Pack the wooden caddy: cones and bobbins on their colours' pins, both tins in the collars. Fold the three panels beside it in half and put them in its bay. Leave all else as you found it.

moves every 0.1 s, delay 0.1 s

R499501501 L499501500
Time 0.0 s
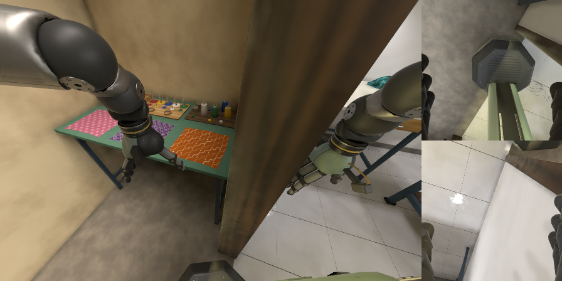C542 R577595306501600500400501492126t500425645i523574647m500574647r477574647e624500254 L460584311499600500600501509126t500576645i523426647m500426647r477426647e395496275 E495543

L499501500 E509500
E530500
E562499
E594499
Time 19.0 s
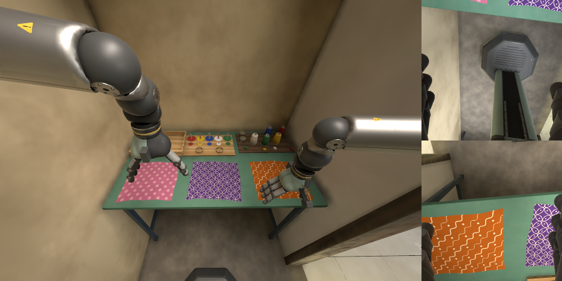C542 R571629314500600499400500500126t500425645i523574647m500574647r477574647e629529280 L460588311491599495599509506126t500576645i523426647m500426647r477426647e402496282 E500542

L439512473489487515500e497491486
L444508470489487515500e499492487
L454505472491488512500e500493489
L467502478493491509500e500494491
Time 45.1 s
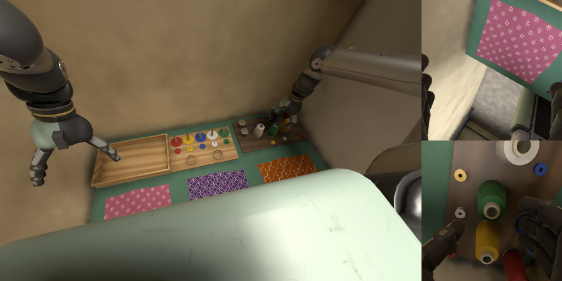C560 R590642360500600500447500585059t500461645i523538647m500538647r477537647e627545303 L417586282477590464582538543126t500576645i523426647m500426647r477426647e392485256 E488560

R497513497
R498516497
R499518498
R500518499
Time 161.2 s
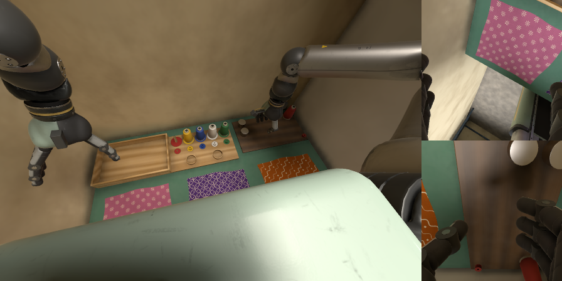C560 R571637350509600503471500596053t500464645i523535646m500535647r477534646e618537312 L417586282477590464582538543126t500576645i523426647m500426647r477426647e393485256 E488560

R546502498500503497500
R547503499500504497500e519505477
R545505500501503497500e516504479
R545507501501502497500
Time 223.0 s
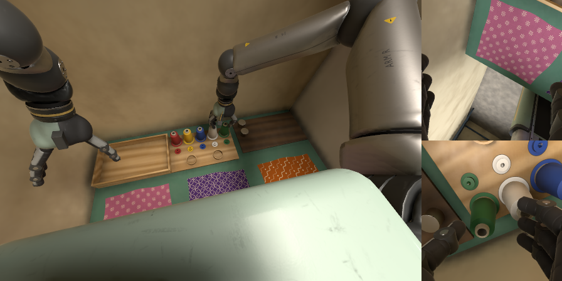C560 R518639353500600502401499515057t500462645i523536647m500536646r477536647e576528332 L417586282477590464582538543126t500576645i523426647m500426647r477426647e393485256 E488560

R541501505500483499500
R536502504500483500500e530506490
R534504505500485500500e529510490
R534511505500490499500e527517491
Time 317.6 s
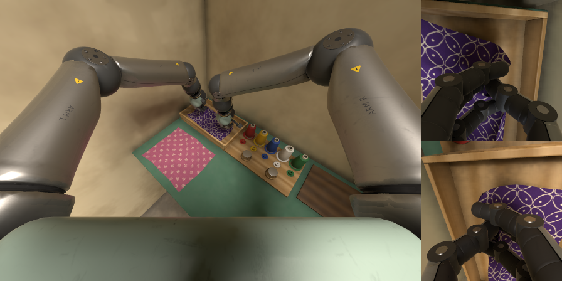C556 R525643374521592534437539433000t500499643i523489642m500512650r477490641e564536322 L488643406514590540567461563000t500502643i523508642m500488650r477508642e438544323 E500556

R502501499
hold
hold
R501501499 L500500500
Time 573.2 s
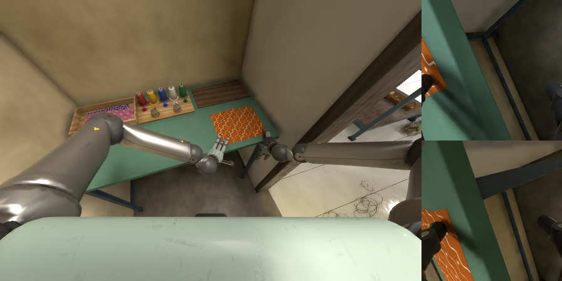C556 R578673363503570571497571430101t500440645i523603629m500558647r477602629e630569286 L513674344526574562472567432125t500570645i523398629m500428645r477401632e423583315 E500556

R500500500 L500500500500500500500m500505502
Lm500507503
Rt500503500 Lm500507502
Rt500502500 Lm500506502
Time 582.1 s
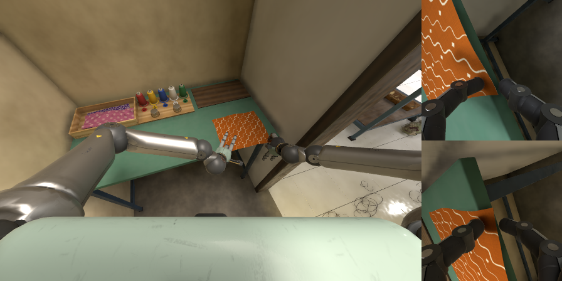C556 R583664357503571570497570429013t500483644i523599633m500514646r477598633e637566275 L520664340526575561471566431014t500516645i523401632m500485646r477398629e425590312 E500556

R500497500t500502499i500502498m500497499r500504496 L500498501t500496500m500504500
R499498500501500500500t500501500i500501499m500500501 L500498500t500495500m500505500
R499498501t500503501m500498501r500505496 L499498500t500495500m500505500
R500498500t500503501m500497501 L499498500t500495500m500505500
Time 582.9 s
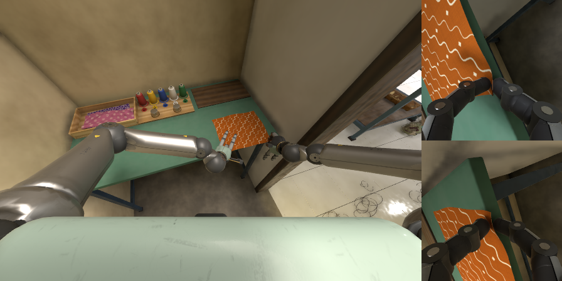C556 R583663358503571571497571429001t500489645i523602629m500508647r477602630e638565274 L520662341526575561471566431000t500508645i523401633m500491648r477398629e424590312 E500556

Rt500505500m500494500 Lt500494500m500503499
Rt500506499m500493499 Lt500494498m500510496
R499500499t500507499 Lt500489494i500499499m500519491r500504504
Rt500508497i500499501m500488495 Lt500485492i500502502m500526487r500506505
Rt500513493i500496504m500479489r500498502 Lt500487493i500505504m500523489r500506505
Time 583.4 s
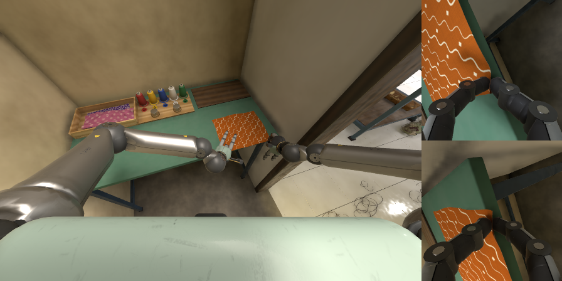C556 R583663358503571571497571429000t500491647i523603629m500507649r477602630e637565274 L520662341526575561471567431000t500506646i523402634m500491648r477399631e424590312 E500556

Rt500518490i500494505m500471483r500494505 Lt500486492i500506504m500525487r500506505
Ri500493506m500472484r500492507 Lt500488494i500506504m500522489r500506505
Ri500492506r500493506 Lt500488494i500505503m500523488r500507505
Rr500493505 Lt500487494i500507504m500525487
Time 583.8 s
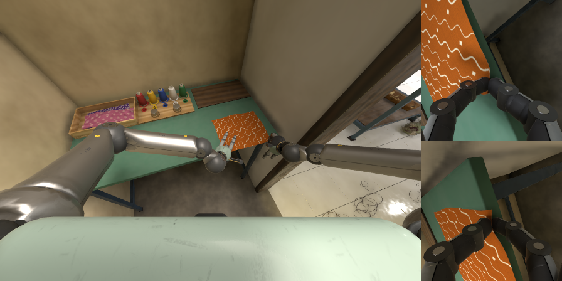C556 R583662358503571571497571430000t500492646i523595636m500506648r477596635e637565274 L520662341526575561471566431000t500504644i523409639m500492648r477407637e424590312 E500556

Ri500496503 Lt500486493i500507504m500527485
R499499500i500496503r500496502 L499500500i500507504r500504502
R499496500r500496503 L499497500i500505503r500504503e502498501
R499492500i500499501r500495503 L500493500i500504502r500505503
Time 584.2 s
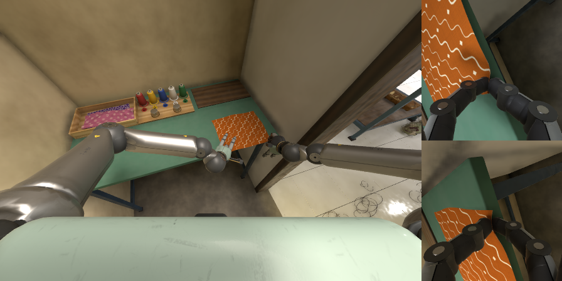C556 R583662358503571571497571429000t500492646i523589640m500506648r477589640e637565274 L520662341526575561471566431000t500504645i523417643m500493648r477413641e424590312 E500556

R499489499 L500489501t500492496m500519491
R498486500r500499500 L499487501t500494498i500501500m500514494r500499499
R497482502r500499500 L499484502t500494497i500501500m500515493r500499499
R497479504r500498501 L499480503t500493497i500502500m500516493r500501500
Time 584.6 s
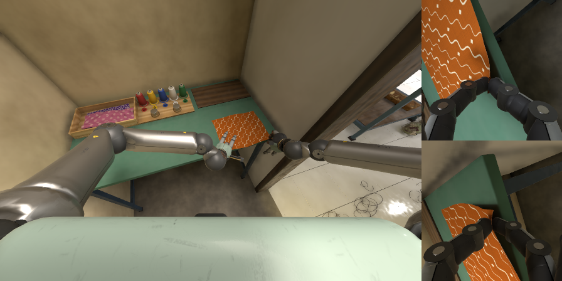C556 R583656358503571571497571430000t500492646i523588641m500506648r477585642e639563273 L520656341526575561471566431000t500504645i523420644m500492648r477415642e424590312 E500556

R497476505r500496502 L498477505501499501500r500503501e506504499
R497475506r500496502 L498475506501500501500m500517492r500504502e507500501
R496475506499501500500 L498474508501501501500t500492496m500518491r500504502e506496503
R495475508499502502500r500497501 L496475510501502503500t500491496m500519491r500504502e507492507
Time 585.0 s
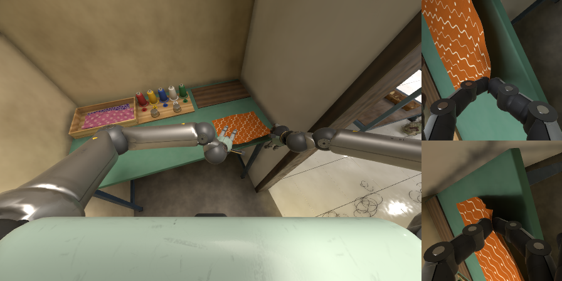C556 R582646361503571571496571429000t500493646i523588641m500506648r477581644e639560272 L520646344526574562471567432000t500504645i523422645m500492648r477418644e425592311 E500556

R493473511500503503500 L494475513501504504500i500500501e504481511
R493474512500503504500r500497501 L493475517502504504500m500520490e497467516
R492474513499503504500 L491474521502504504500e495457516
R491474513499503504500 L489474523502505505500t500490495i500501500r500501500e492458513
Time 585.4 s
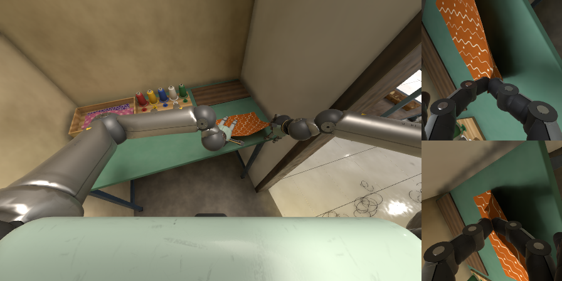C556 R579634366502571570490570429000t500493646i523588641m500506648r477578645e639556274 L517634351525574562463567435000t500504645i523422645m500492648r477421645e426583315 E500556

R490474514499503504500 L489475524501505505500m500521489e490460510
R490475514499503504500 L488475523501505504500e489466505
R489475513500503504500 L488474524502505504500t500489495m500522489e489473502
R489475510500503504500 L488475523502505505500e489479502
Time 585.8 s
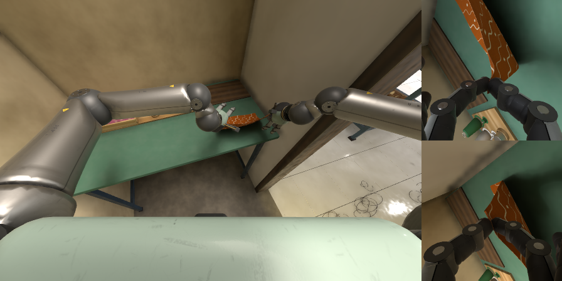C556 R575623372501572569482568429000t500493646i523588641m500506648r477578645e636551280 L513623361524575562454565440000t500504645i523423645m500493648r477423645e422566320 E500556

R489474509499504504500 L488475522502505505500m500522488e490481501
R488474507499504504500 L487474521502505505500t500489494m500523488
R486473505500504505500 L485472522502506505500t500488494
R484474502500504505500 L484473521502506505500
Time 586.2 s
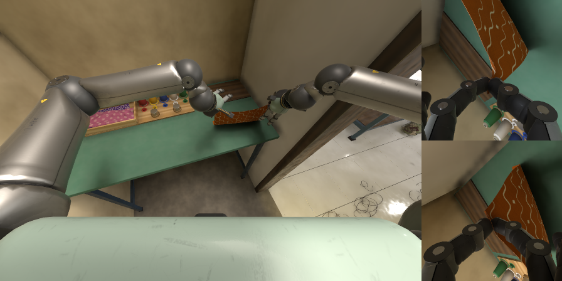C556 R571611376500573569474566430000t500493646i523588641m500506648r477578645e632547285 L507612372523575562444563445000t500504645i523423645m500493648r477423645e418558320 E500556

R482473500499504505500 L482473522503506505500m500524487
R481475499499504505500 L481476521503506506500
R480479497499504505500 L481479520502506506500t500487493m500525486
R480483495499504505500 L482482518502506505500
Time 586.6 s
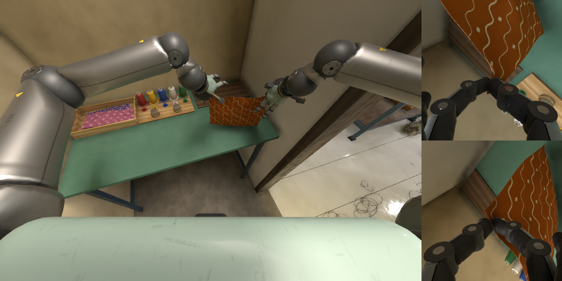C556 R563600377499573568465563431000t500493646i523588641m500506648r477578645e628542291 L500600381523575562434559453000t500504645i523423645m500493648r477423645e413551318 E500556

R480486494499504505500 L483486516503506505500m500526486
R478488493500504506500e488489511 L483488516503506506500
R477490493500504506500e487484510 L483489515502506506500t500486493m500527485
R476490492499504505500e485478510 L482489514502506506500
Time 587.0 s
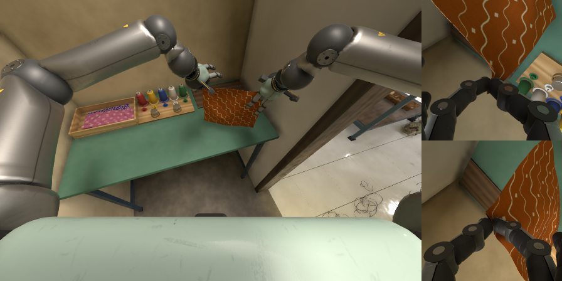C556 R554594374497574567455559433000t500493645i523588641m500506648r477578645e623538295 L492594389522575562425554461000t500504644i523423645m500493648r477423645e409547317 E500556

R474490491499504505500e482474510 L481490513503506506500
R473490491499504505500e481475510 L480491512503506506500
R472491490499504506500t500516492e479475509 L480491512502506506500
R471493488499504506500e476471507 L481492511502506506500
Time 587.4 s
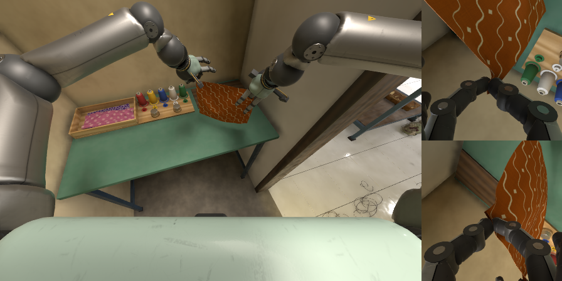C556 R543590371495574567446554435000t500494645i523588641m500505648r477578645e616527300 L484590395521575563418548471000t500504645i523423645m500493648r477422645e406544315 E500556

R469494487499504505500e473472508 L481494510503507506500
R469494487499504505500e473479509 L481494509503506505500
R468495487499504505500e472477507 L480494508502506505500
R470497488499503505500e473480505 L483497506502505505500
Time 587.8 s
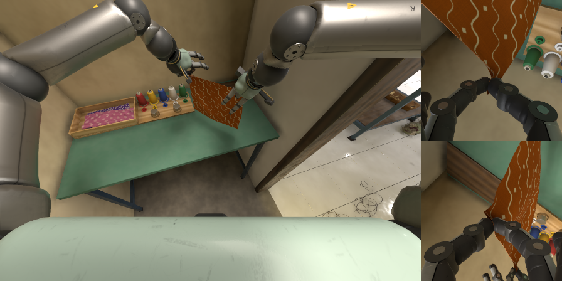C556 R530587366493575566438549439000t500494645i523588641m500506648r477578645e605516303 L476586400521575563411542480000t500504645i523423645m500493648r477422645e402542313 E500556

R473498488499503505500e476487506 L485498504502505505500
R478499489500502504500e477488504 L488499503502504504500
R482500491500502503500e480484500 L490499502501503503500
R487501492e484488500 L492500500501502503500
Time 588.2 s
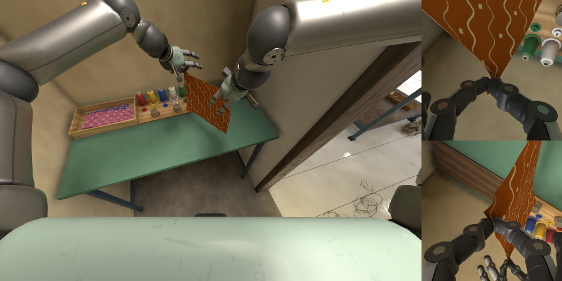C556 R519586362491574566433545441000t500494645i523588641m500506648r477578645e594508305 L469586402521574563408536488000t500504645i523423645m500493648r477422645e399541311 E500556

R491500494500501501500 L495500500501501502500
R495500496
L500501499
L500500499500501500500
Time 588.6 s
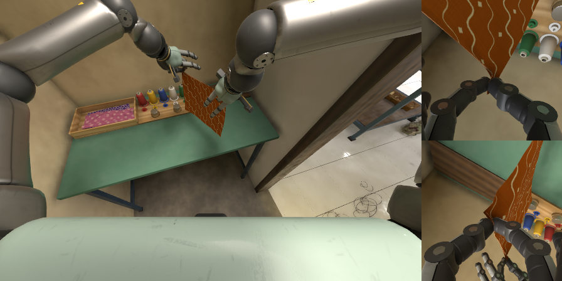C556 R515586360491574566431544442000t500494645i523588641m500506648r477578645e588505306 L468586403520575564407534489000t500504645i523423645m500493648r477422645e398541310 E500556

hold
hold
hold
hold
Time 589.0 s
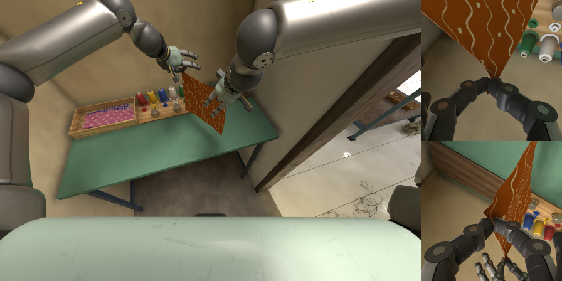C556 R515586360491574566431544442000t500494645i523588641m500506648r477578645e588505306 L467585402521575563407534490000t500504645i523423645m500493648r477422645e397541310 E500556

B503500506
B508499518
B515498532
B522498546
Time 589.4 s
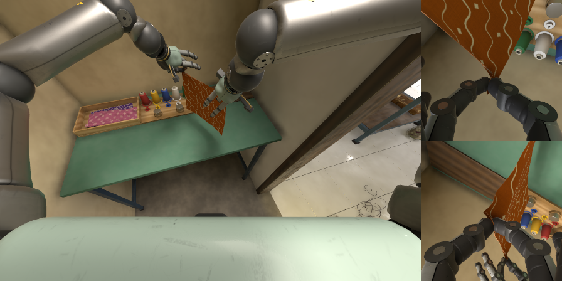C556 R515585360491574566431544442000t500494645i523588641m500506648r477578645e589505305 L467585403521574564407534490000t500504645i523423645m500493648r477422645e398541311 E500556

B527498557
B530498564
B533499570
B533499571
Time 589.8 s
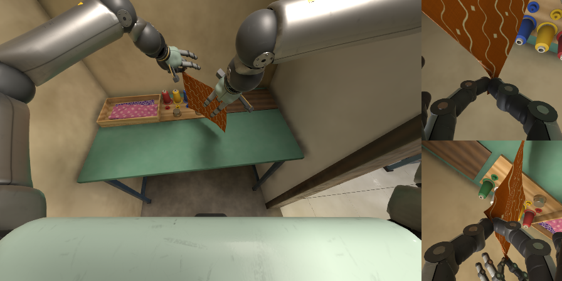C556 R515586360491574566431543442000t500494645i523588641m500505648r477578645e590505302 L467586403521575563407534490000t500504645i523423645m500493648r477422645e399541311 E500556

B533498570
B530498564
B526499557
B521499546
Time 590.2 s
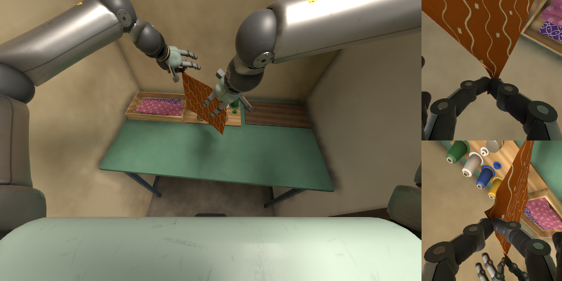C556 R515586360491575566431543442000t500494645i523588641m500505648r477578645e590505302 L467586402521575563407534490000t500504644i523423645m500492648r477422645e399541310 E500556

B515498534
B509499521
B504499509
B507494511
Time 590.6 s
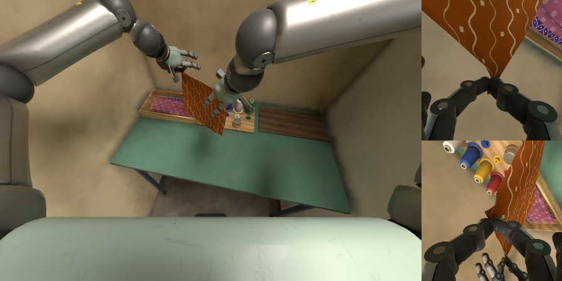C556 R515586360491574566431544442000t500494645i523588641m500505648r477578645e589505305 L467586402521575563407534490000t500504644i523423645m500492648r477422645e397541309 E500556

B515486524
B524478539
B532472551
B539467562
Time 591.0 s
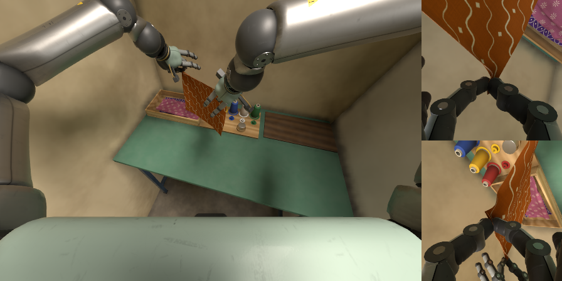C556 R515586360491574566431544442000t500494645i523588641m500505648r477578645e589505303 L467585403521574563407534490000t500504644i523423645m500492648r477422645e398541311 E500556

B543465568
B544463570
B544463571
B542465569
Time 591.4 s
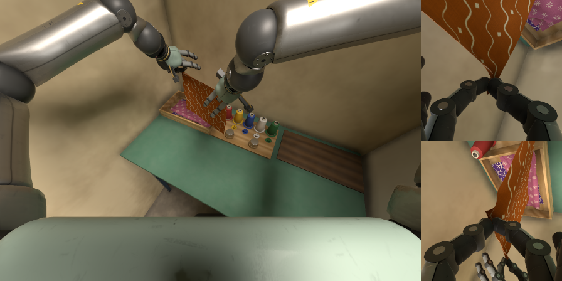C556 R515586360491574566431543442000t500494645i523588641m500505648r477578645e588505301 L467586403521575563407534490000t500504644i523423645m500492648r477422645e397541311 E500556

B539468564
B533472553
B526478542
B517485528
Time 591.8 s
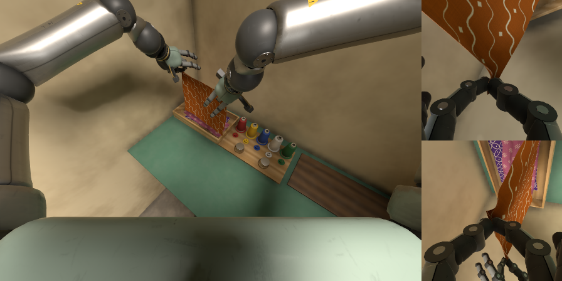C556 R515586360491575566431543442000t500494645i523588641m500505648r477578645e588505302 L467586402521575563407534490000t500504644i523423645m500492648r477422645e397541309 E500556

B508492514
hold
hold
hold
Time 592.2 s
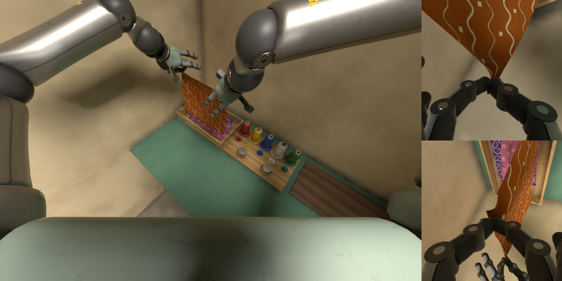C556 R515586360491574566431543442000t500494645i523588641m500505648r477578645e588505306 L467585402521575563407534490000t500504644i523423645m500492648r477422645e397541310 E500556

hold
hold
hold
hold
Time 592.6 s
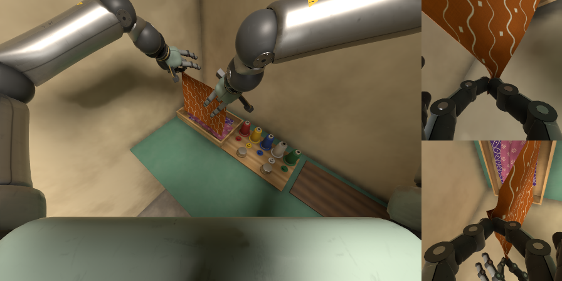C556 R515586360491574566431543442000t500494645i523588641m500505648r477578645e588505305 L467586402521575563407534490000t500504644i523423645m500492648r477422645e397541310 E500556

R500500498
hold
hold
hold
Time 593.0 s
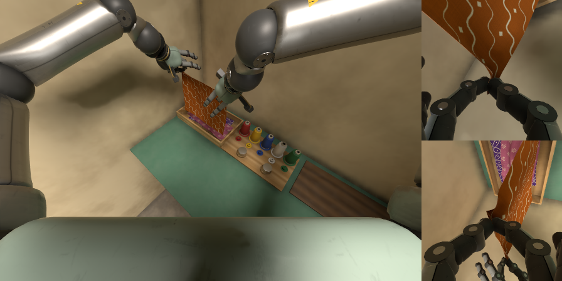C556 R515586360491574566431543442000t500494645i523588641m500505648r477578645e588505306 L467585403521575563407534490000t500504644i523423645m500492648r477422645e397541310 E500556

hold
hold
R500501499 L500501499
R500502500 L499502499
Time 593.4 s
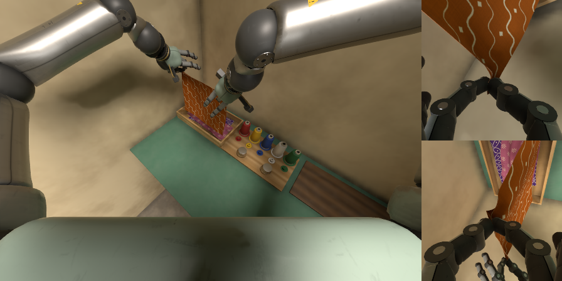C556 R515586360491574566431543442000t500494645i523588641m500505648r477578645e588505306 L467586403521575563407534490000t500504644i523423645m500492648r477422645e397541310 E500556

R499504500 L498504500
R499505500499500500500 L498505500
R499506501499500499500 L498506500500499500500
R498507501 L497507500
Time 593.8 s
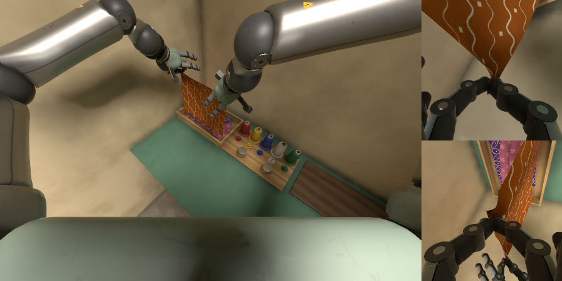C556 R514587361491575566431543442000t500494645i523588641m500505648r477578645e588506306 L467587403521575563407534490000t500504644i523423645m500492648r477422645e397542310 E500556

R498508501499500499500 L497509500
R498510501 L497511500501499500500
R499511501499500499500 L498511500
R500511500498500499500 L499511500
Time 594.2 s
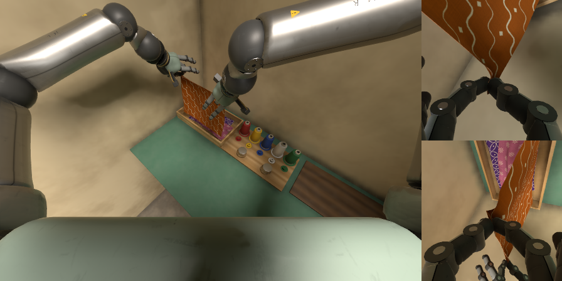C556 R513591362493576565432543441000t500494645i523588641m500505648r477578645e586508308 L465591403520574564407534489000t500504644i523423645m500492648r477422645e396544309 E500556

R500512500498500499500 L500512500
R500513500498500498500 L501513500
R501514501498500498500 L501514500
R501514501497500498500 L501514500
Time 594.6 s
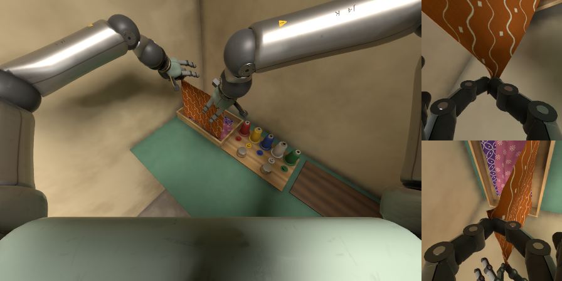C556 R513597362495578562433543440000t500494645i523588641m500505648r477578645e584510310 L465597404520574564407534489000t500504644i523423645m500492648r477422645e395546309 E500556

R501512501497501498500 L502513501
R502512502497501499500 L503512502
R504512504497500499500 L504512503
R506511505497500498500 L506512504
